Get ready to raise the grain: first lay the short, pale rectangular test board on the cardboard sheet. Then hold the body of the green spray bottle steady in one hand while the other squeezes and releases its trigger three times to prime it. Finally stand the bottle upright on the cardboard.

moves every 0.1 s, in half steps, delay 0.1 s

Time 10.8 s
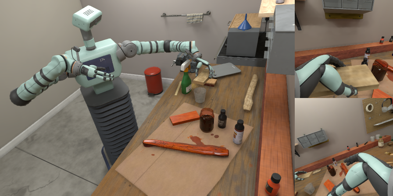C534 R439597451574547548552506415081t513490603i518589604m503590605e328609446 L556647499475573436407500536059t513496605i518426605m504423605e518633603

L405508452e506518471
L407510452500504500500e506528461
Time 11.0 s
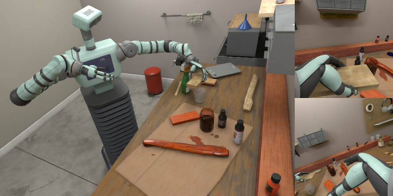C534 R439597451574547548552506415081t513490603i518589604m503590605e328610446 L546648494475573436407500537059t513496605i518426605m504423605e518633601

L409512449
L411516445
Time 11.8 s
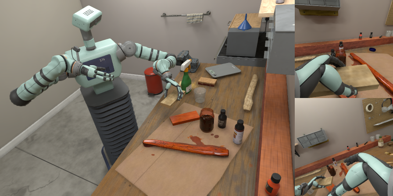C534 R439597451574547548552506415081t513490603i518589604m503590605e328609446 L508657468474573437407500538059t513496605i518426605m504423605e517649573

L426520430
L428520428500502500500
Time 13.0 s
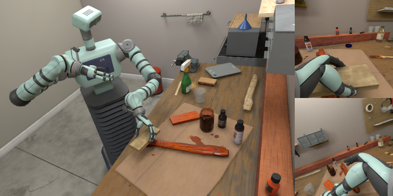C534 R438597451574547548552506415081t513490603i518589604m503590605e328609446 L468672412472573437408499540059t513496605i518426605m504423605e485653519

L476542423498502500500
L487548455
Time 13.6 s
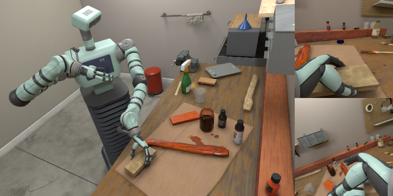C534 R438597450574547548552506415081t513490603i518589604m503590605e328609446 L462687395472572437409500541059t512496605i518427605m504423605e465646506

hold
hold
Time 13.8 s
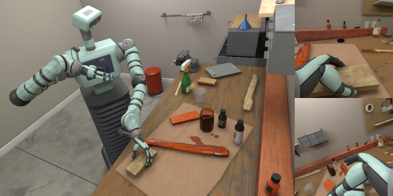C534 R438597451574547548552505415081t513490603i518589604m503590605e328609446 L463689395472572437408500540059t512496605i518427605m504423605e464646506

L501496506
hold
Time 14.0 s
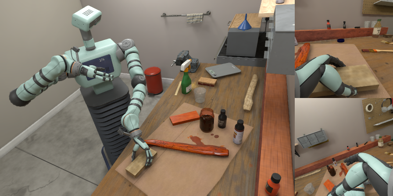C534 R438597450574547548552506415081t513490603i518589604m503590605e328609446 L462689395472573437408500540059t512496605i518427605m504423605e464646506

hold
L503500506
L501504504
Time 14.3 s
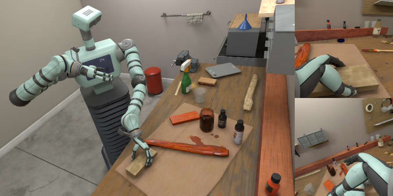C534 R438597451574547548552506415081t513490603i518589604m503590605e328609446 L463689395472573437408500540059t512496605i518427605m504423605e464646506

L501502504
hold
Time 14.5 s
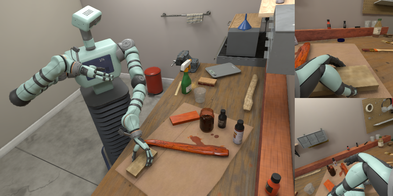C534 R438597451574547548552506415081t513490603i518589604m503590605e328609446 L463690395472573437408500540059t512496605i518427605m504423605e463646505

hold
hold
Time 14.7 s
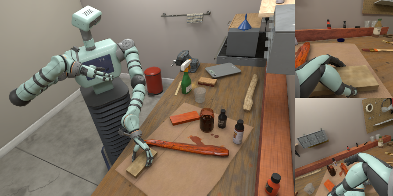C534 R438597451574547548552505415081t513490603i518589604m503590605e328609446 L463690395472573437408500540059t512496605i518427605m504423605e463645505

L499500504t500484500i500509500m500506500
Lt499500500i499500500m500501500
Lt500501500i500499500m500499500
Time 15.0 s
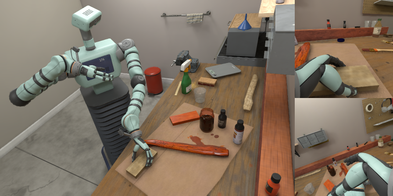C534 R438597451574547548552505415081t513490603i518589604m503590605e328609446 L463690395472573437408500540059t513497605i518426605m504423605e463645505

L501500504t500501500i500498500m500498500
Lt500501500i500498500m500497500
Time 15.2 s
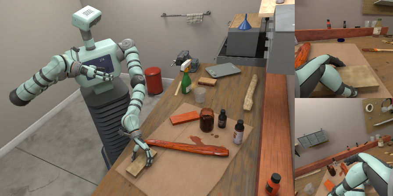C534 R438597451574547548552505415081t513490603i518589604m503590605e328609446 L463690395472573437408500540062t512499604i518425605m505423605e463645505

L501496504t500502500i500497500m499496500
L501482504t500508499i500492500m499490500
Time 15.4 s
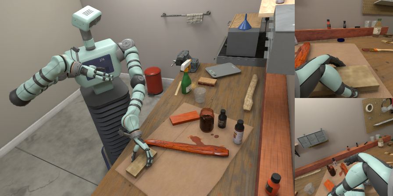C534 R438597451574547548552505415081t513490603i518589604m503590605e328609446 L463690395472573437408500540065t513500604i518424605m505422605e463645505

L501464504t500509499i500491500m498486500
L501442506m499493500
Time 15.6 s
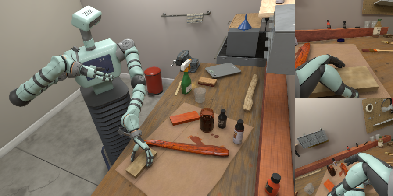C534 R438597450574547548552506415081t513490603i518589604m503590605e328609446 L463688395472573437408500540074t513504604i518419606m504416605e464645505

L501422506t500503500i500496499m499500500e530482499
L501410506e528474496
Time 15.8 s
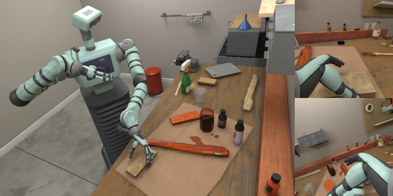C534 R438597450574547548552506415081t513490603i518589604m503590605e328609446 L463681395472573437408500540081t512509603i518414605m503410605e466645506

L501404504i500499500e519470495
L501408504e513468492
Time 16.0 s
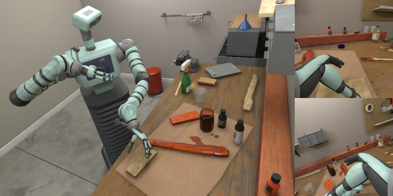C534 R438597451574547548552505415081t513490603i518589604m503590605e328609446 L463671396472573437408500540081t512509604i518413605m503413605e470643506

L501416504e509468491
L499436504
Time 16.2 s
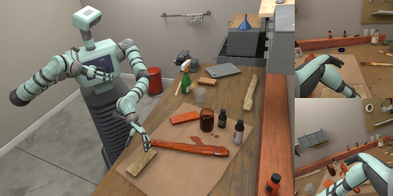C534 R438597451574547548552505415081t513490603i518589604m503590605e328609446 L463662396472573437408500540081t512509604i518413605m503413605e472639505

L500454502
L500476502
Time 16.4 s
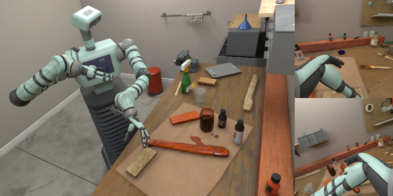C534 R438597451574547548552506415081t513490603i518589604m503590605e328609446 L463656396472573437408500540081t512509604i518413605m503413605e473637504

L501490504
hold
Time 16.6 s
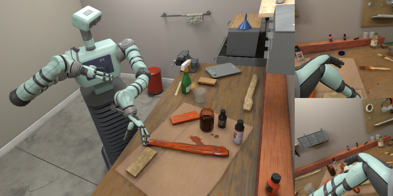C534 R438597451574547548552505415081t513490603i518589604m503590605e328609446 L463654396472573437408499540081t512509604i518413605m503413605e473635504

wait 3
L503498504
L505498505
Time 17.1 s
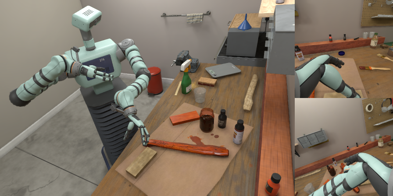C534 R438597451574547548552505415081t513490603i518589604m503590605e328609446 L463654396472573437408500540081t512509604i518413605m503413605e473635504

L503498506
hold
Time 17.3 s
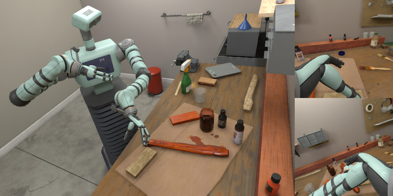C534 R438597451574547548552505415081t513490603i518589604m503590605e328609446 L463654396472573437408500540081t512509604i518413605m503413605e473636504

hold
hold
L499496506503504495500
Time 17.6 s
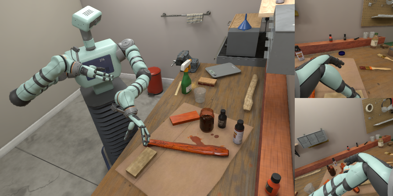C534 R438597451574547548552506415081t513490603i518589604m503590605e328609446 L463654396472573437408500540081t512509604i518413605m503413605e473636504

L498496510508512485500
L497498517514520475500e512482500
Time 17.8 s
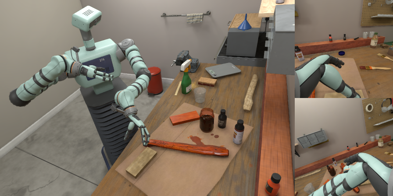C534 R438597451574547548552506415081t513490603i518589604m503590605e328609446 L463654396472574438409500541081t512509604i518413605m503413605e473636504

L496500525523530464500e518474499
L499504535531538455500e522472501
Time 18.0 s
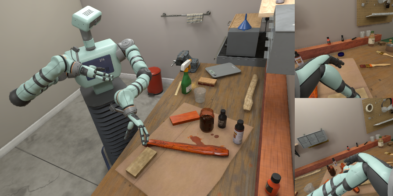C534 R438597451574547548552506415081t513490603i518589604m503590605e328609446 L463655397475579444413507548081t512509604i518413605m503413605e475634504

L503512544540546445500e525468502
L511520555549554438500e527464506
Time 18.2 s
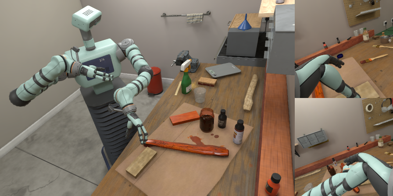C534 R438597451574547548552506415081t513490603i518589604m503590605e328609446 L463656401483589457422515561081t512509604i518413605m503413605e478631505

L523526569558560432500e531458507
L539532583568566429500e536452513
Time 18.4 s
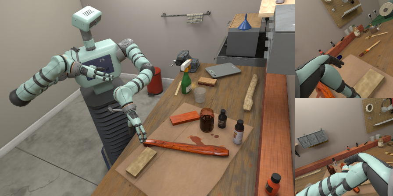C534 R438597451574547548552505415081t513490603i518589604m503590605e328609446 L464659407499597476441519578081t512508604i518413605m503413605e481627505

L558536598580572427500e537452515
L576534614590574429500e537450518
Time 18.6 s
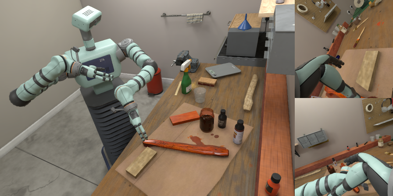C534 R438597451574547548552506415081t513490603i518589604m503590605e328610446 L469663417523597498467510594081t512508604i518413605m503413605e485622507

L593530627601576436500e538448522
L606522637613576446500e537446527
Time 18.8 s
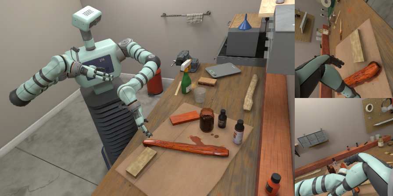C534 R438597451574547548552506415081t513490603i518589604m503590605e328609446 L478667430551584518494483598081t512508604i518413605m503413605e490617509

L612512647621572459500e535448531
L613502652625568472500e534450533
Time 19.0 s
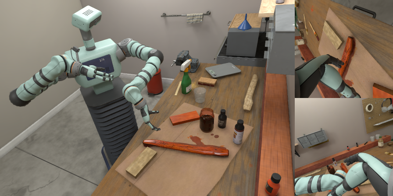C534 R438597451574547548552505415081t513490603i518589604m503590605e328609446 L490669445575560529513444582081t512508604i518413605m503413605e495611513

L607494657626562491500e532452536
L598488659625552507500e530456540
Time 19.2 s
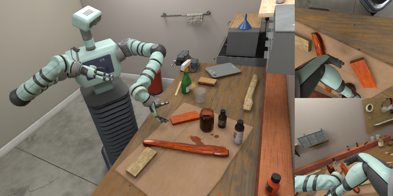C534 R438597451574547548552506415081t513490603i518589604m503590605e328609446 L503669462589536530521412542081t512508604i518413605m503413605e500605517

L585484655619542522500e526462538
Re504502499 L570484651611534535500e522464539
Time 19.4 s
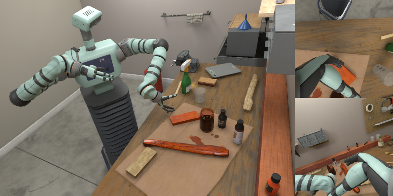C534 R438597451574547548552506415081t513490603i518589604m503590605e328609446 L515668479594524524527404492081t512508604i518413605m503413605e504599523

L553482644600526545500e520470539
L537484632587516551500e518474538
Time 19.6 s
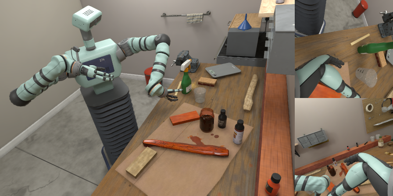C534 R439597451574547548552506415081t513490603i518589604m503590605e328610446 L523666495594527521534420450081t512508604i518413605m503413605e507595528

L524486618571508552500e515480534
L514486601556504548500e510482527
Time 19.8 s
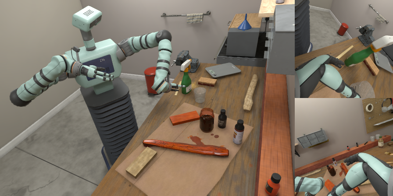C534 R439597451574547548552506415081t513490603i518589604m503590605e328610446 L527665510589537525542450424081t512508604i518413605m503413605e509592533

L505490582545502544500e507488521
L499490561534500535500e506494515
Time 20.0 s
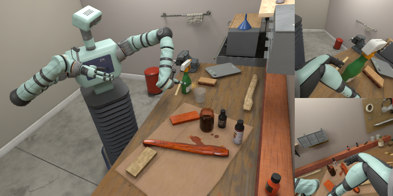C534 R439597451574547548552506415081t513490603i518589604m503590605e328610446 L528664522582547532547476415081t512508604i518413605m503413605e511589537

L498492539520498523500e504496510
L499496520510498511500
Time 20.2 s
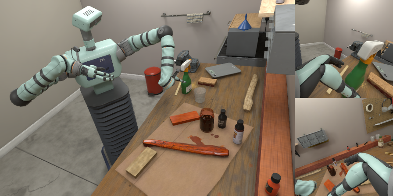C534 R439597451574547548552506415081t513490603i518589604m503590605e328610446 L528664529575554538549494413081t512508604i518413605m503413605e512588539

hold
hold
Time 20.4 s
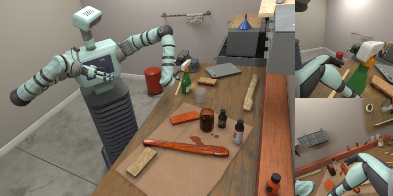C534 R439597451574547548552506415081t513490603i518589604m503590605e328610446 L528664531572556541549500413081t512508604i518413605m503413605e512588540

hold
hold
